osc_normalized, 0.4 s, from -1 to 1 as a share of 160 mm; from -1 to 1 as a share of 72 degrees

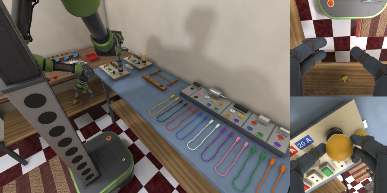R 458 271 889, -9 -20 -98, -41 -89 22, 36, tips 0 -27 145, 12 26 147, -12 27 147. L 105 220 739, 0 0 -100, -99 12 0, 40, tips 0 29 145, 12 -28 147, -12 -28 146. Base. Camera -30 -647 1413, 48 58 -65, 77 -64 0

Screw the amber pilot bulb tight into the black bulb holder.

[0.000, 0.000, 0.000, 0.001, 0.003, -0.005, 0.67, 0.000, 0.000, 0.000, 0.000, 0.000, 0.000, 0.000, -0.004, -0.006, 0.000, 0.000, 0.000, 0.000, 0.000, 0.000, 0.36, 0.000, 0.000, 0.000, 0.000, 0.000, 0.000, 0.000, 0.000, 0.000, 0.000, 0.000, 0.000]
